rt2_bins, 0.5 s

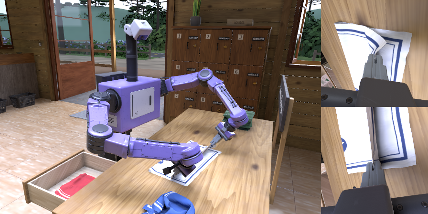R 461 -152 858, -51 42 -75, 83 0 -56, 2. L 475 207 864, -55 -11 -82, 82 -23 -52, 2. Base. Camera 910 -903 1414, -56 77 -29, 80 60 2

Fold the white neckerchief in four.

0 143 128 112 124 134 130 255 143 128 108 123 133 131 255 128 128 128
